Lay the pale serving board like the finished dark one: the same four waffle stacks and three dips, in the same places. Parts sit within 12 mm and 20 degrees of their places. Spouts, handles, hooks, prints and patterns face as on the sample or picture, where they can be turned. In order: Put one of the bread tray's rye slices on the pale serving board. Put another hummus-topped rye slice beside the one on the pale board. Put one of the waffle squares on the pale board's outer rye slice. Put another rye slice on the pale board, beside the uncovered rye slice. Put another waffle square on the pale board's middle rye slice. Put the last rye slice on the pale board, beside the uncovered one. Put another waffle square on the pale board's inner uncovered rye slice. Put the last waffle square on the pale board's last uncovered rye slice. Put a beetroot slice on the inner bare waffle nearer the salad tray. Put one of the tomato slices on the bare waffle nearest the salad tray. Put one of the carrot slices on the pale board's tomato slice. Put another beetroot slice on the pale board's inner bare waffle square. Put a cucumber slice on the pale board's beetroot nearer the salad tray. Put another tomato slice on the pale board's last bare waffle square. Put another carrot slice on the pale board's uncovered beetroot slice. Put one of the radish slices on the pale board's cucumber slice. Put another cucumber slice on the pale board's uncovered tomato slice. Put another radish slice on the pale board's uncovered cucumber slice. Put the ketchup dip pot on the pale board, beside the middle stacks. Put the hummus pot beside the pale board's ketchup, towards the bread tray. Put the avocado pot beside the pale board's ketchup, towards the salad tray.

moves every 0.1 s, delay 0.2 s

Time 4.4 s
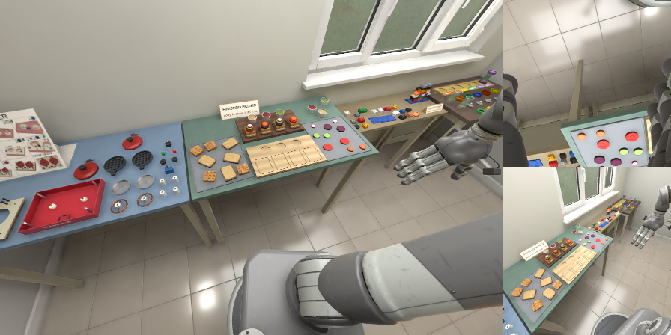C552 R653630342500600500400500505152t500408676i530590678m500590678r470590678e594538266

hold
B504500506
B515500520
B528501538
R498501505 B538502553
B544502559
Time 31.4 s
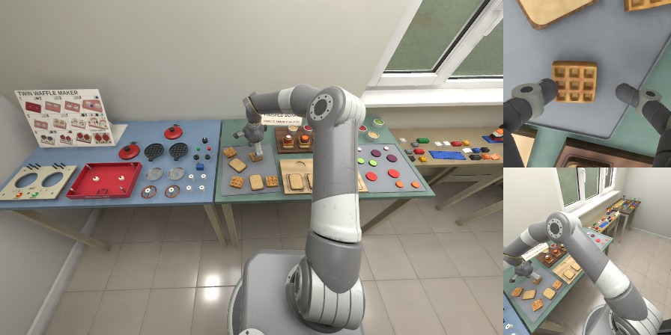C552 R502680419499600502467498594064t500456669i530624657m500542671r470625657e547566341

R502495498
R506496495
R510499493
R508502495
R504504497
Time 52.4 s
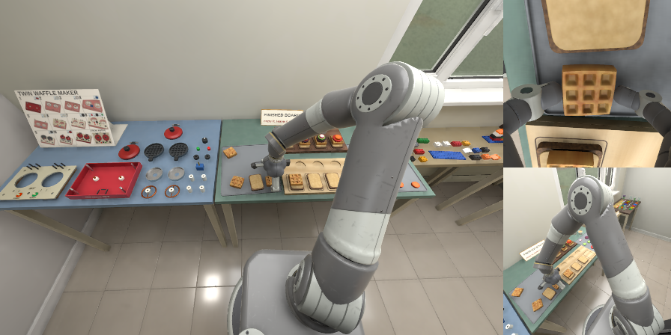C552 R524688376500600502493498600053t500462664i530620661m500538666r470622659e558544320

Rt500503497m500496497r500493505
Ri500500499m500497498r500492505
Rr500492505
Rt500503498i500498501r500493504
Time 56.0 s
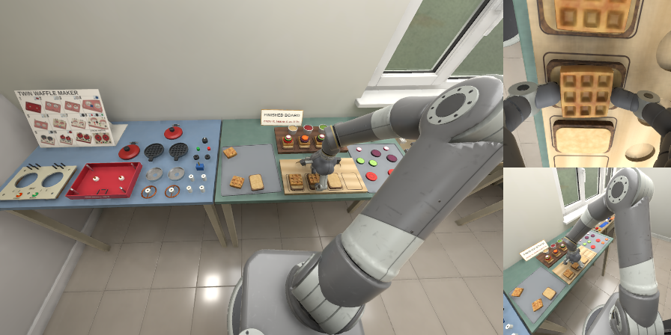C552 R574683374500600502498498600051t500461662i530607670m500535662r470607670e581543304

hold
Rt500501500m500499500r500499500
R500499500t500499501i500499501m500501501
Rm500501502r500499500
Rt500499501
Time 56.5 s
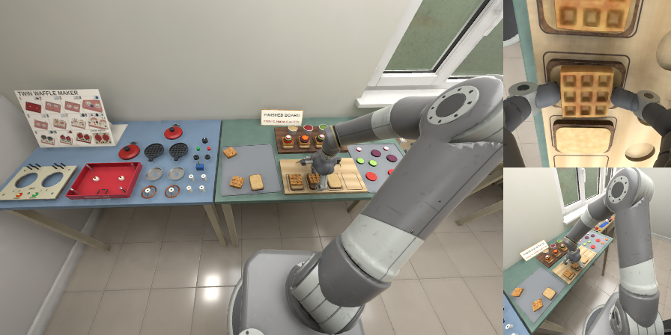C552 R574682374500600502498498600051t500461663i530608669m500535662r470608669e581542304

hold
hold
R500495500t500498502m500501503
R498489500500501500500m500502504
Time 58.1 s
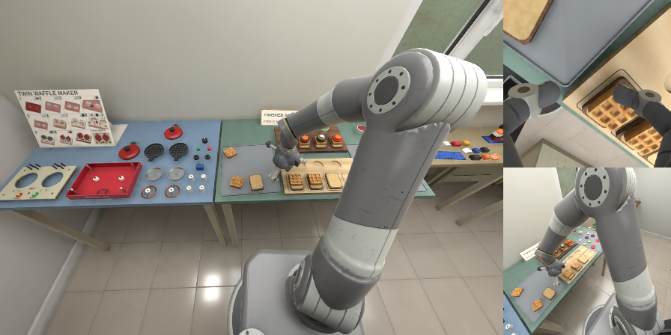C552 R532674375502600501576498565057t500459665i530625657m500539667r470625657e553535308

R457512501500525500500e477509515
R468517500500518500500e484511516
R483516501501511500500
R494512500
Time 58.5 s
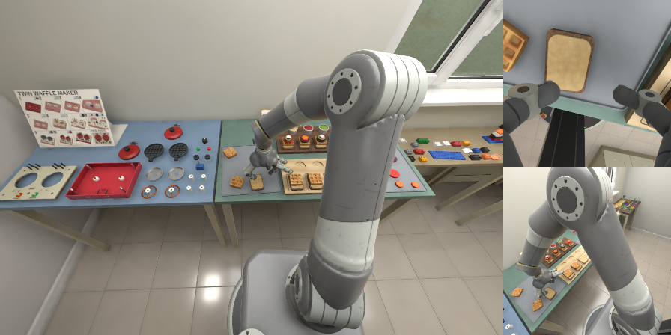C552 R508678375502600500597498523057t500459665i530625657m500539667r470625657e539538316

R499506499500501501500
R500502499500500501500
hold
R500500500
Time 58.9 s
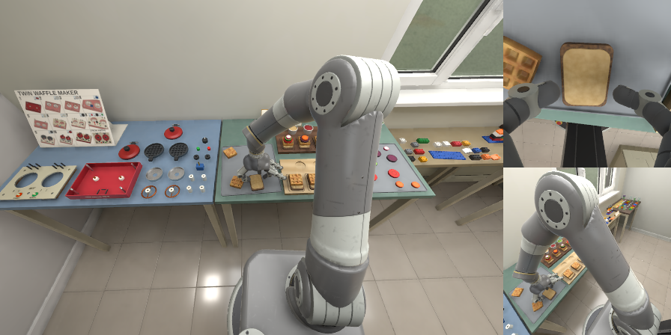C552 R505682375502600500599498516057t500459665i530625657m500539667r470625657e538540318

R500501500
R500506500
R500511500
R500512500
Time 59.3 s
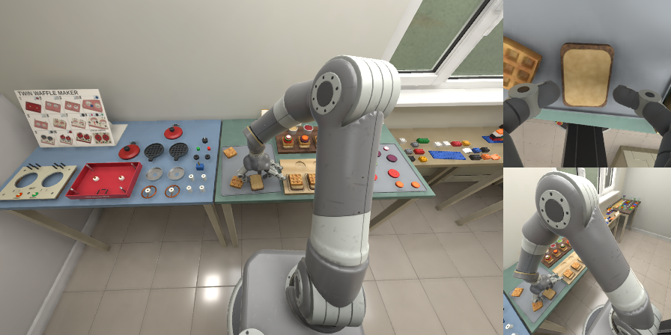C552 R505682375502600501599498516057t500459665i530625657m500539667r470625657e538540318

R500510501
R500506500
hold
hold
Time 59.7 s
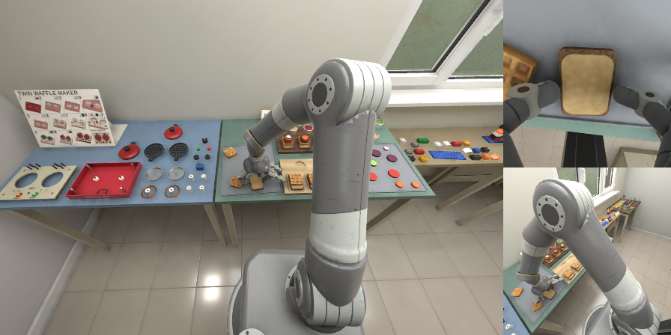C552 R505687375502600500599498517057t500459665i530625657m500539667r470625657e537543321

hold
R500502500t500505494m500495493
R500504500t500505493
R500504500
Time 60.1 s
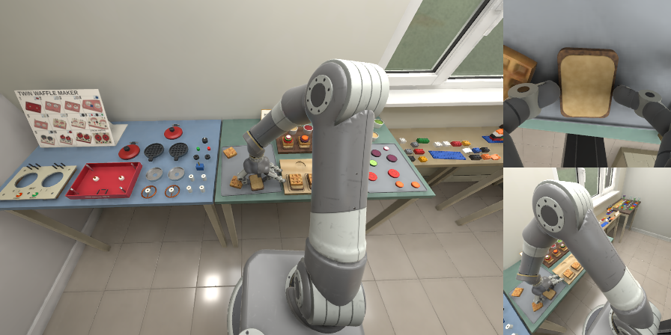C552 R505688375502600501599498517057t500459665i530625657m500539666r470625657e537543321

Rt500501501m500499501
R501501500t500500504i500497502m500496501r500497502
Rt500500505i500494505m500495501r500493506
Ri500492507r500493506
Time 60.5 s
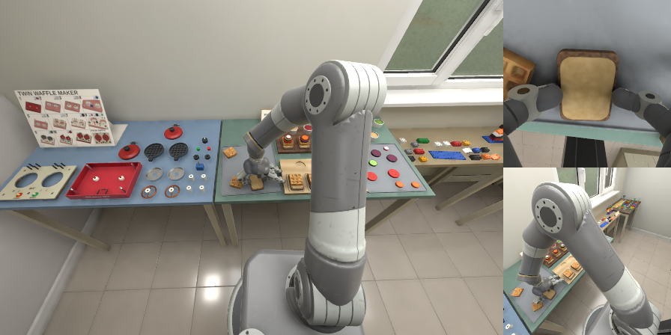C552 R505689375502600501599498517050t500463659i530624657m500536662r470625657e537543322

Ri500495504r500492506
Rt500502501i500497502m500496499r500492506
Rr500492506
Ri500497502r500492505
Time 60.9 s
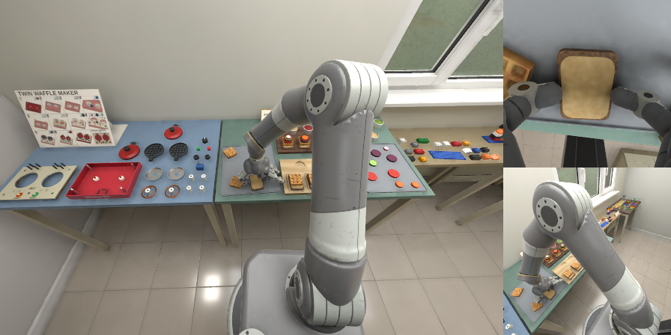C552 R505688376502600501599498517050t500462662i530615665m500535663r470619662e537543322

Ri500495503r500492505
Rr500492505
R499501500i500495503r500492505
R499499500i500495503r500492505
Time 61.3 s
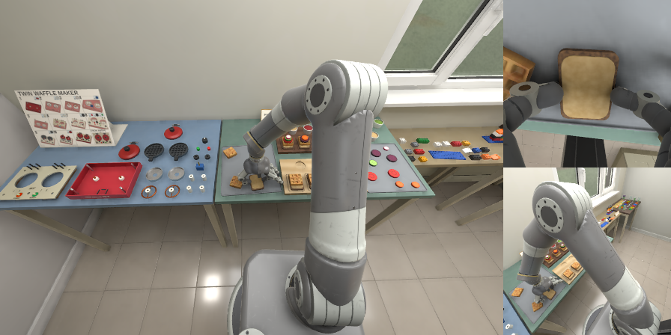C552 R505688376502600501599498517050t500462662i530612667m500535663r470614665e537543322

R500499500t500503498m500495497r500492505
R500498499r500494504
R500497500t500504497i500497502r500494503
R500496500i500496502m500496498r500493504
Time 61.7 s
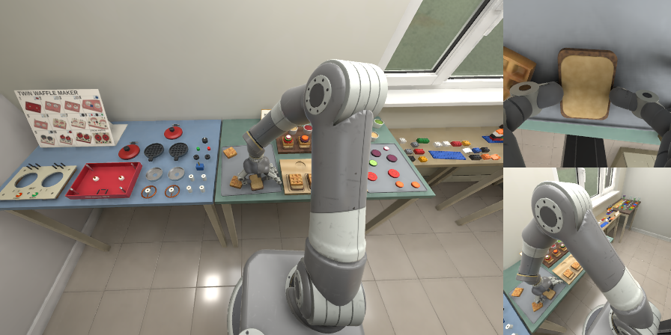C552 R505688376502600500599498517048t500462663i530606671m500534662r470607670e537543321

R500493500i500495502r500493503
R501487500i500496502r500495503
R502476500t500503498i500495502r500496502
R506469500
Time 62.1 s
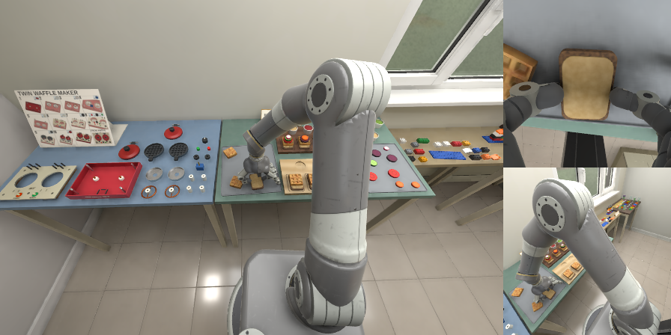C552 R505685375502600501599498517048t500463661i530600674m500534661r470599674e537541319

R524473499
R543483500499501500500e521489483
R553492501499502500500e523493488
R554497500500503500500t500503499i500499501r500499500e521496490
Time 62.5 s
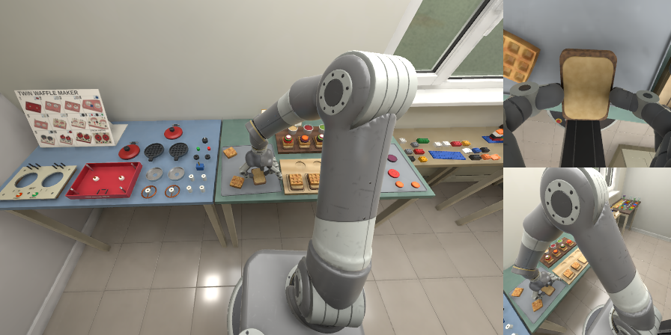C552 R510675375502600501599498517047t500463660i530597675m500534661r470596676e540536312

R553500499e520497492
R554500500500502499500e519499494
R555500501500502499500
R554500501500502499500
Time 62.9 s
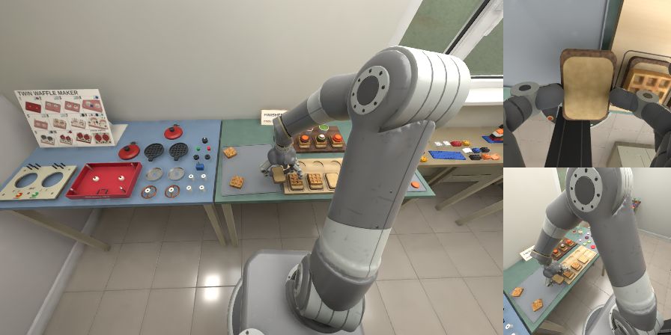C552 R533673375502600501599498514047t500464660i530596676m500534661r470595676e549534307

R553499500500502499500
R553500500500502499500
R554500500500502499500
R554500500500503499500
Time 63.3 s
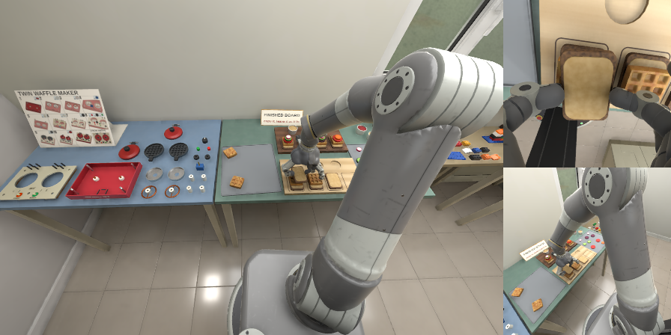C552 R560673375503600501599497510046t500464660i530595676m500534661r470595676e559534304

R554500500e523506498
R554500500500502500500
R554500500500502500500
R553500500500502499500
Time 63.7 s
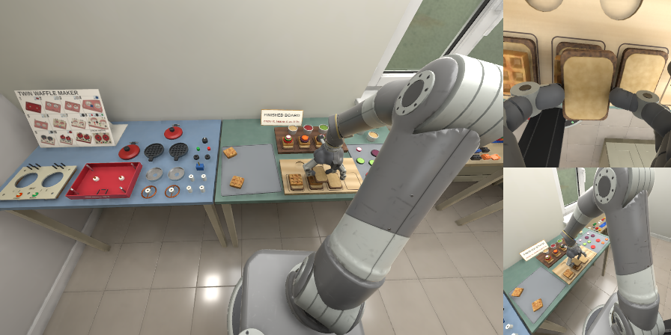C552 R584673375503600500600497507046t500464660i530595676m500534661r470595676e569537303

R553502500500502499500
R552505500500502499500
R545510500500502499500
R534514500500502499500e521515505
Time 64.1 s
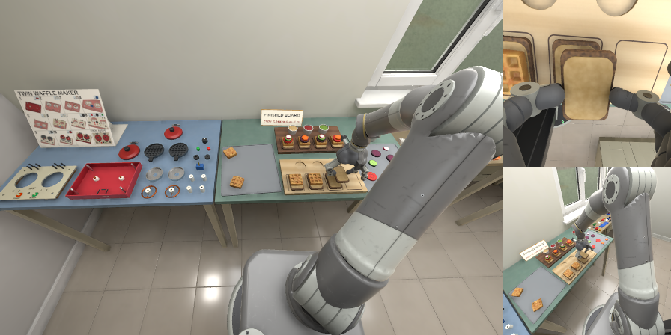C552 R604673374503600500600497505046t500464660i530595676m500534661r470595676e576540304

R520515500e516512504
R509512500e507507504
R501506500
R499501501
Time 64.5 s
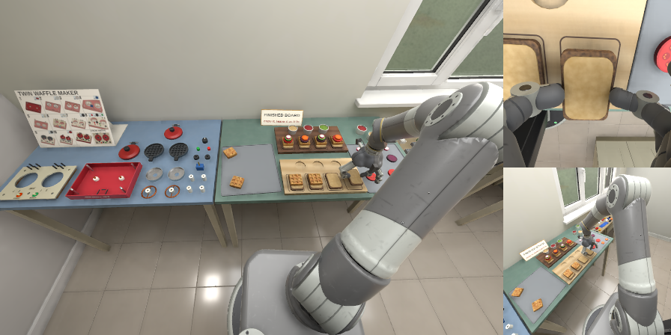C552 R620680374503600499600497502046t500464660i530595676m500534661r470595676e585547306

R500500500
hold
R500501500
R499504500t500502499i500502499r500502499
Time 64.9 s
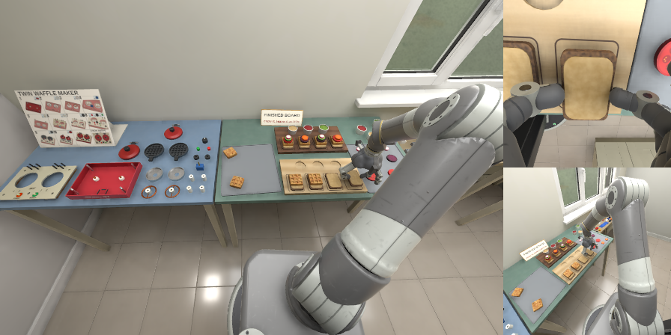C552 R620681374504600500600496502046t500464660i530595676m500534661r470595676e585547307

R499509501t500501499i500504498m500497498r500505498
R500510501i500506497r500507497
R500509500t500501500i500507496m500498499r500507497
R500504500501500500500t500502498i500507496m500497499r500506497
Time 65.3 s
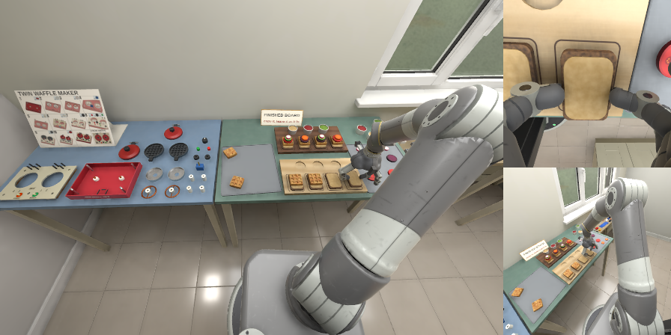C552 R620683374504600500600496502046t500464659i530598675m500533661r470598675e586549308

R500501500i500506497r500505497
Ri500505497r500505497
hold
R500499500t500502499m500498499
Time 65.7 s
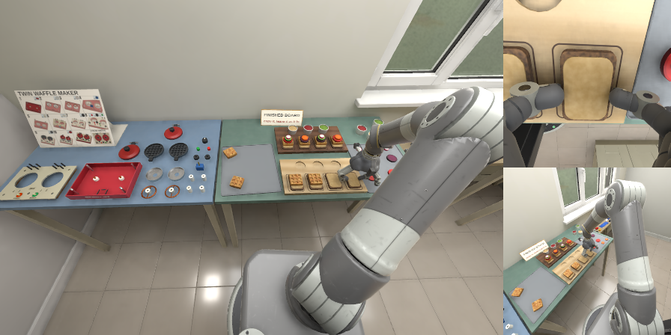C552 R620685375504600500600496502047t500464659i530606671m500534660r470605671e586549308

R500496500t500501500i500499500m500499500r500499501
R500494500t500499501i500499501m500501500r500498501
R500495500t500498504i500499501m500502502
Rt500497505m500504504
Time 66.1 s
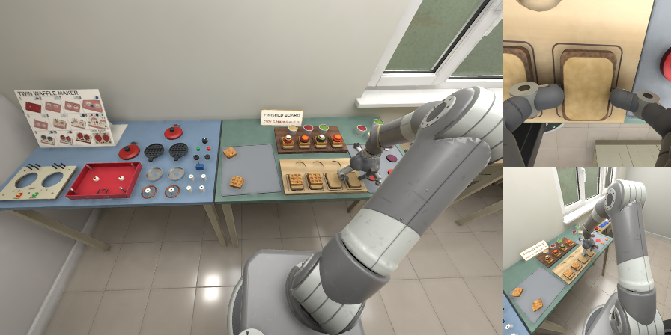C552 R620684375504600501600496502047t500464658i530607670m500534661r470607670e586548308

Ri500508495m500505506r500509494
Rt500498502i500513491r500513491
R500499499t500498502i500514489m500503504r500515489
R500494499t500496505i500511491m500503505r500510492
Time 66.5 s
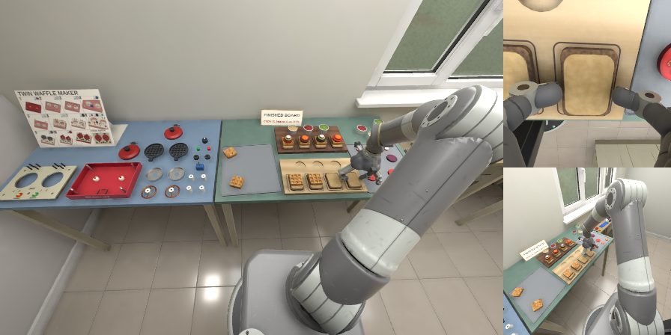C552 R620683375504600501600496502053t500461663i530608670m500538664r470606670e586548308

R498488500r500507495
R490480503500499500500t500498503i500504497r500504497
R480474507500498500500i500502498r500503498
R465476511499496500500m500500501
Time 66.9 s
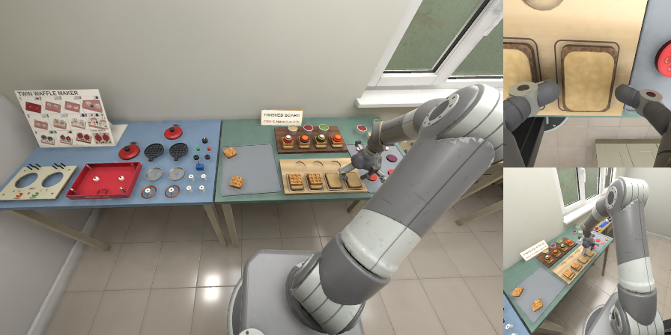C552 R620680374504600501600496502062t500457668i530622659m500542670r470621659e585547307

R454483515499495500500
R449491517500495500500t500499500
R448496516500495501500e484496506
R448499516500495501500e486499508
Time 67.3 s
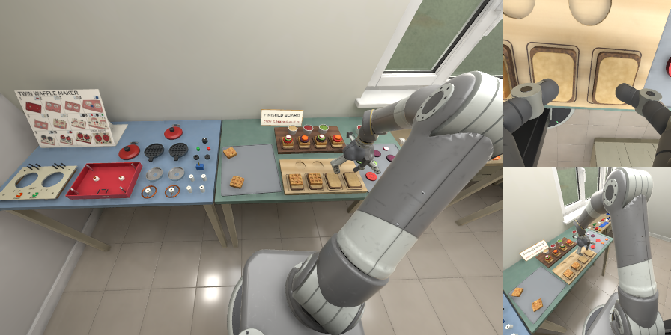C552 R604670380504600501600496508063t500457669i530624657m500542672r470625657e574540306

R448500516500495501500e484500510
R447500516500494500500e483501511
R447500516500494500500
R448500516500495501500
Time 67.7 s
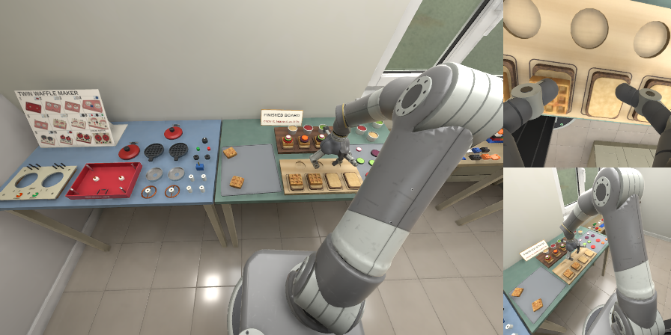C552 R580670387504600501599496516063t500456669i530624657m500542672r470624657e567540310

R448500517500495501500
R448500517500495500500
R447500517500494500500
R448500516500494501500
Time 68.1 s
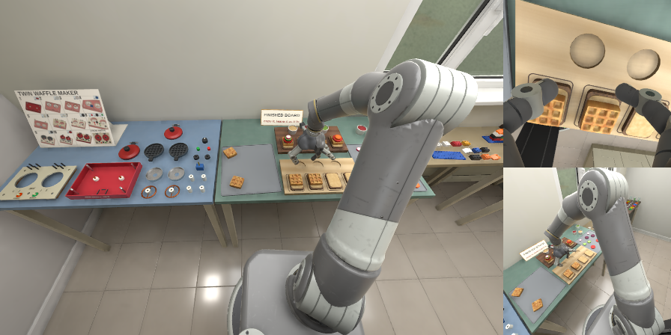C552 R560670394503600501597497523063t500456669i530624657m500542672r470624657e561541315

R448500516500495501500e485509515
R448499516500495500500e484511516
R448500517500495500500
R447500517501494501500
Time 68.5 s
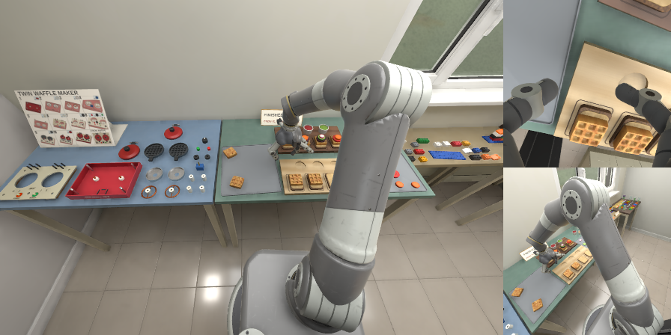C552 R534670403503600501595497532063t500456669i530624657m500542672r470624657e550546324

R448500516501494501500
R448500516500495500500
R448500517500495500500
R448501517501495501500
